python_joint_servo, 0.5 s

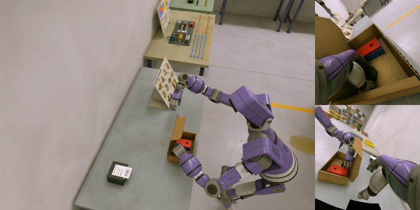R joints 94 34 -24 63 92 -98 -53, 597 -211 1010, -2 26 -97, 27 93 24, 75, tips 15 2 125, 21 92 125, 4 92 125, -12 93 122. L joints 69 26 -41 91 68 -76 -43, 520 51 797, 4 0 -100, -17 99 -1, 46, tips 14 -17 124, 21 -79 125, 4 -77 125, -13 -72 121. Torso joints 385. Base. Camera 472 976 2202, 16 -69 -71, -97 -24 2
right.servo_j([1.637, 0.594, -0.427, 1.097, 1.611, -1.703, -0.927])
right.gripper.move(0.075)
right.move_thumb(0.015, 0.002, 0.125)
right.move_index(0.021, 0.092, 0.125)
right.move_middle(0.004, 0.092, 0.125)
right.move_ring(-0.012, 0.093, 0.122)
left.servo_j([1.199, 0.458, -0.708, 1.582, 1.179, -1.324, -0.754])
left.gripper.move(0.046)
left.move_thumb(0.014, -0.017, 0.124)
left.move_index(0.021, -0.079, 0.125)
left.move_middle(0.004, -0.077, 0.125)
left.move_ring(-0.013, -0.072, 0.121)
torso.move(0.385)
base.move(0.000, 0.000, 0.000)

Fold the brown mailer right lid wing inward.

right.servo_j([1.473, 0.604, -0.424, 1.168, 1.579, -1.617, -0.968])
right.gripper.move(0.076)
right.move_thumb(0.015, 0.002, 0.124)
left.servo_j([1.190, 0.455, -0.715, 1.565, 1.172, -1.314, -0.767])
left.gripper.move(0.031)
left.move_thumb(0.018, -0.056, 0.111)
left.move_index(0.020, -0.055, 0.120)
left.move_middle(0.004, -0.064, 0.122)
